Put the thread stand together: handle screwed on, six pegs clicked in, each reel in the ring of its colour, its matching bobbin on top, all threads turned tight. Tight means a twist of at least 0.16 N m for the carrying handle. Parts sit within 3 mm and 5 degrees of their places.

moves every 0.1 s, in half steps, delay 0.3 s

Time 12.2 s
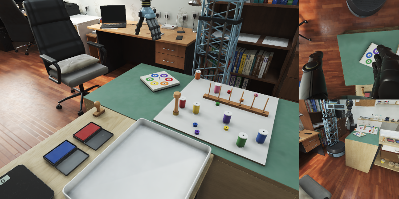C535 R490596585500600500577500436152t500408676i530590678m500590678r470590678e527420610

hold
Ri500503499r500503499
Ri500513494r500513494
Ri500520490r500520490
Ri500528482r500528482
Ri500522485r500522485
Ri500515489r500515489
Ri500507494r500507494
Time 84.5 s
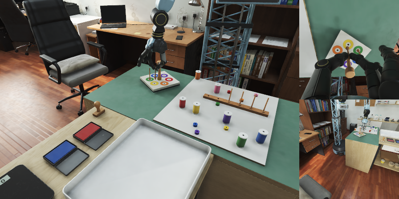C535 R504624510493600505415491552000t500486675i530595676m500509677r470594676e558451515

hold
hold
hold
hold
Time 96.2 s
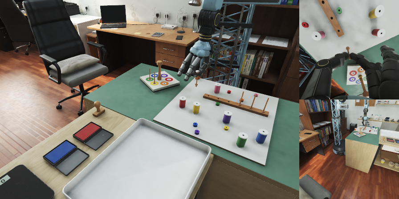C535 R556621487492600496413491452000t500487675i530599675m500510677r470599675e578439508

R395508565
R402510560
R420514551
R439516538
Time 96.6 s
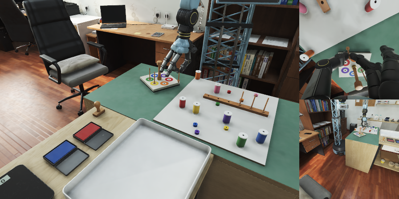C535 R535622499493600496413491452000t500487675i530598675m500510677r470599675e563440518

R466520520
R486520508
R498514502
hold
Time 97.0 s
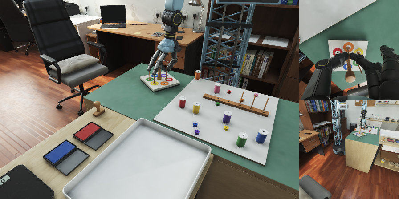C535 R519626509493600496413492452000t500487675i530598675m500510677r470599675e548445530

hold
hold
hold
hold
hold
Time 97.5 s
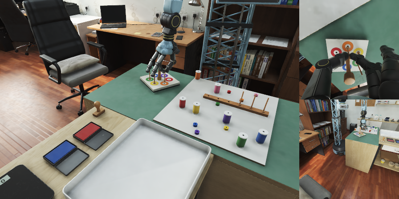C535 R519627510492600496413491452000t500487675i530598675m500510677r470599675e547446529

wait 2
R500502500
R500506500
R498508500500500502500
R500508500
R502508500
R500508500
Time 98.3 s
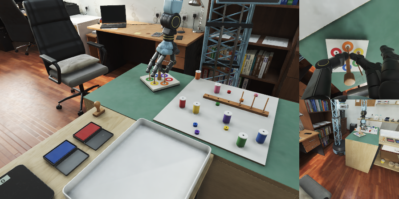C535 R519628510492600496413491452000t500487675i530598675m500510677r470599675e547447529

R498508500
R500508500
R502510500
R500510500
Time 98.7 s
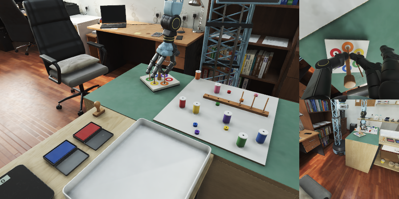C535 R519630510492600495413490452000t500487675i530598675m500510677r470599675e547449528

R500510500
R500506500502500500500
hold
hold
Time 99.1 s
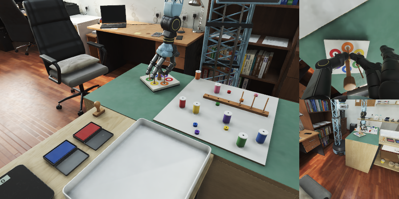C535 R518631509491600495413490452000t500487675i530598675m500510677r470599675e546450528

hold
Rt500505498m500491496
R502502500t500501500m500499500
Rt500499500m500501500
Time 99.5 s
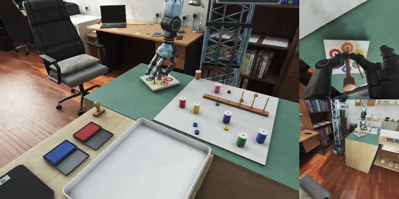C535 R518631509491600496413490452000t500487675i530598675m500510677r470599675e547450527

R502500500t500499500
Rt500499500m500500499
Rt500498500m500500499
R500498502t500496500m500503500
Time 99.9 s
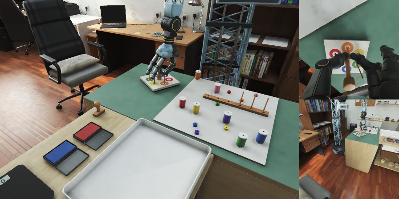C535 R519631509491600496413490452003t500486675i530598675m500513678r470599675e547450527

R500494502m500503500
R500478500i500502499r500502499
R502464500i500514492r500513492
R500460500t500499500i500520487m500501500r500519488
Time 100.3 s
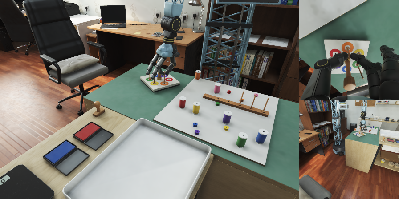C535 R519631510491600496413491452008t500483676i530598675m500515678r470599675e547450527

R500466500i500519487r500518487
R500480500500500500500r500512491
Ri500508493r500508493
R500500500i500505495r500505495
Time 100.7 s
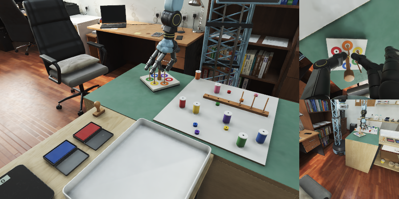C535 R519623510491600496413490452011t500482676i530615665m500516678r470616665e550443529

Rr500503497
R498500498i500503498
R489498494
R481494491
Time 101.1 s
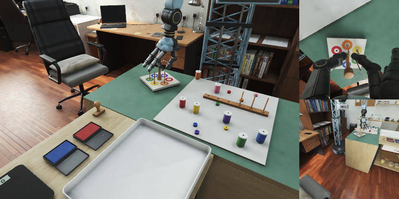C535 R519623510491600496413490452011t500482676i530623658m500516678r470623658e550442529

R479498490
R485502491
R493506495
R498506500
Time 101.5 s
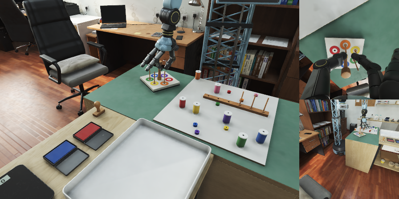C535 R516622508491600496413490452011t500482676i530625657m500516678r470624657e550442529

R500508502
R502512502t500499501
R504514503t500498501
R504516503t500496502
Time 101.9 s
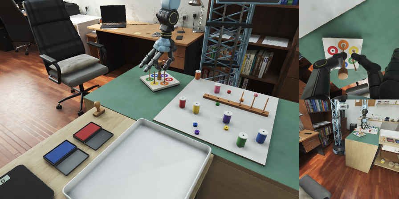C535 R514623507491600496413490452010t500483675i530625657m500516678r470624657e549444529

R504518503t500494503
R502520500t500492504
Rt500491504
R502512500t500490504
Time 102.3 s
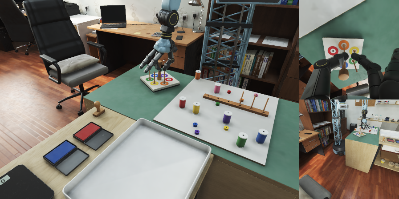C535 R515625508491600496413491452007t500486674i530625657m500516678r470624657e548445529

Rt500489505
Rt500488505
R500510500t500485505m500503501
R502498500t500480505m500506501
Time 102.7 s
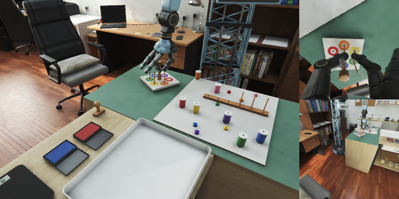C535 R515625508491600496413491452007t500486674i530625657m500516678r470624657e548445529

R509484495t500475504m500509501
R540474479500494502500t500477502m500508500
R574468458500486502500t500494499
R599476442500476500500t500505498
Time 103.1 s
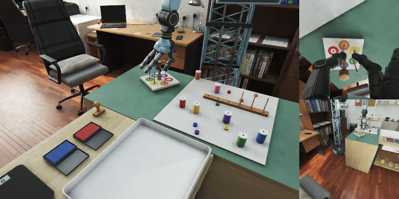C535 R515624508492600496413491452021t500476677i530625657m500520678r470624657e549445529

R610486438500470500500t500510498
R613494436500466498500
R613494434500462498500
R613496434500460498500
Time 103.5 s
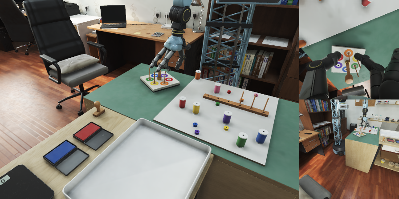C535 R535618497492599495421490439036t500467677i530625657m500526678r470624657e562438520

R613498436500458500500
R611498436500458500500
R611498436500456498500
R611496436500458498500
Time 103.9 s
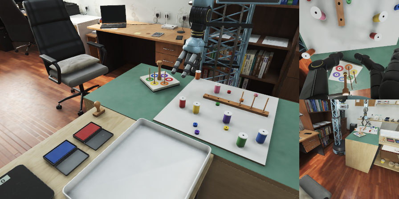C535 R556617485494600493439491421032t500471676i530625657m500526678r470624657e573436512

R611498436500460500500
R613498434500462500500
R613500436500464498500
R606502439500470498500
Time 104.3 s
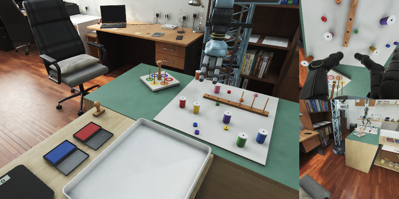C535 R582617470497600491470491405032t500471676i530625657m500526678r470624657e594436501

R597506444500474500500
R581516453500482500500
R559522466498490500500
R527524482
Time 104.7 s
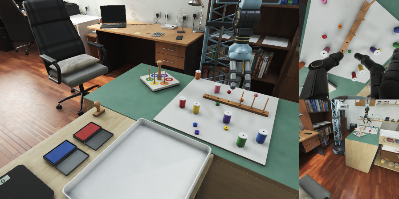C535 R605617457499600492493492401032t500471676i530625657m500526678r470624657e610438495

R507522497
R500514500
hold
hold
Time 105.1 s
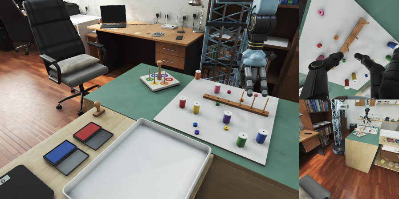C535 R613622452499600491497491400032t500471676i530625657m500526678r470624657e616442491

hold
hold
hold
hold
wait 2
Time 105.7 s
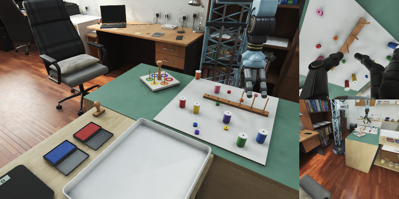C535 R613623452500600491497491400032t500471676i530625657m500526678r470624657e616443491

R500512500t500504500m500496500
R500526500t500506500m500495500
R500538500m500495500
R500540500t500506500m500495500
R502532502t500506500m500495500
R500518500t500506500m500495500
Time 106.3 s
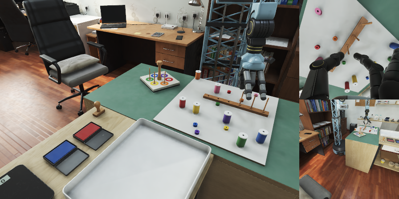C535 R613627452500600491497491400025t500474676i530625657m500523678r470624657e616445489

R500508500t500506500m500495500
Rt500506500m500495500
Rt500506500m500495500
Rt500506500m500494500
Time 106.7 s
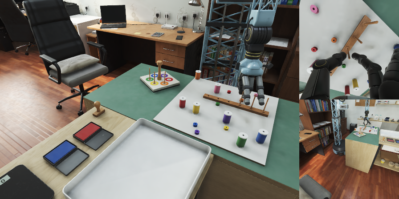C535 R613632452500600491497491400014t500481676i530625657m500517678r470624657e616451487

Rt500506500m500494500
Rt500501499m500498499
Rt500505497i500498502m500491495r500497502
Rt500509495i500494505m500484492r500493506
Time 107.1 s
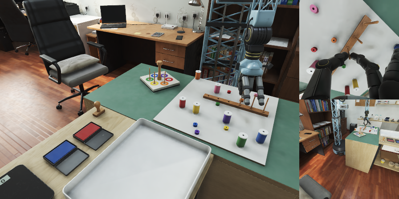C535 R614632452500600491497491400002t500487677i530625657m500512679r470624657e616451486

R500498500t500513494i500492506m500481491r500492506
R500484500i500492506r500492506
R495468503i500492506r500492506
R474450522i500492505r500492505
R448444544i500492505r500492505
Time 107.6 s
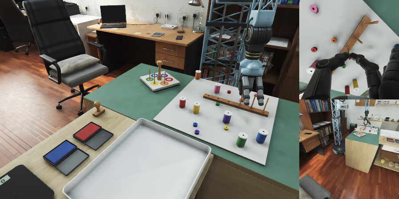C535 R614632452500600491497491400000t500488675i530619661m500511678r470619661e616451486

R420458565i500492505r500492505
R405478577i500492505r500493504
R400492582502500498500t500511495i500492505r500493504
R400498584i500492504r500493504
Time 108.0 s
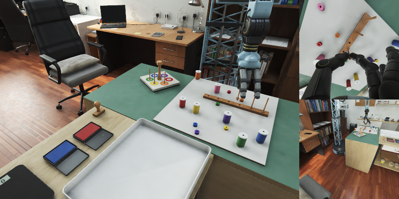C535 R608623456499600490497490400000t500488675i530610668m500511678r470609668e611442492

R398500584i500492504r500494503
R400502584r500494503
R400504582
R400504584
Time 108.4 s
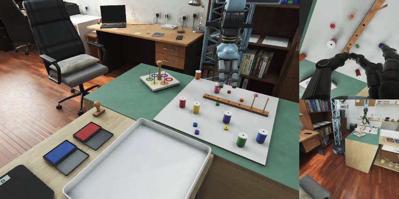C535 R587620473500600491497491400000t500488675i530601673m500511678r470601673e592438501

R398502584
R398502584
R400504584
R400506582
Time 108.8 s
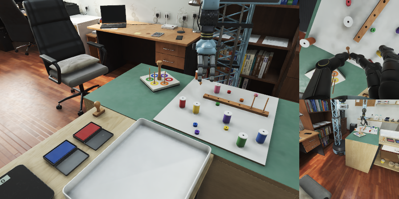C535 R563621493500600491497491400000t500488675i530595676m500511678r470596675e566438517

R403508578
R410510574
R426514562500500500500
R443518547
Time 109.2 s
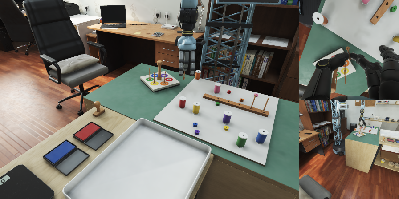C535 R542622511500600491497491400000t500488675i530595676m500511678r470596675e548439535

R469520527
R488520510
hold
R500504500
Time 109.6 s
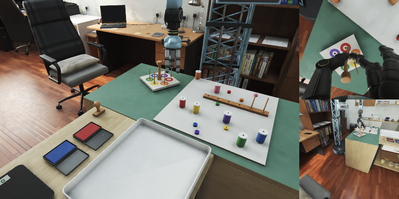C535 R527625523500600491497491400000t500488675i530595676m500511678r470596675e537443548

hold
R502500500
hold
hold
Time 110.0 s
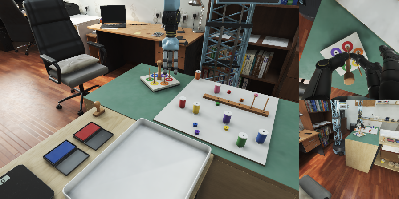C535 R526627523500600491497491400000t500488675i530595676m500511678r470596675e537445547

hold
hold
hold
R498502500
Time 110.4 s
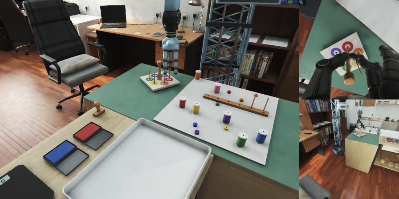C535 R527627523500600491497491400000t500488675i530595676m500511678r470596675e537445547

R498506500
R498508500498500502500
R500508500
R502510502
R500510502
R500510500
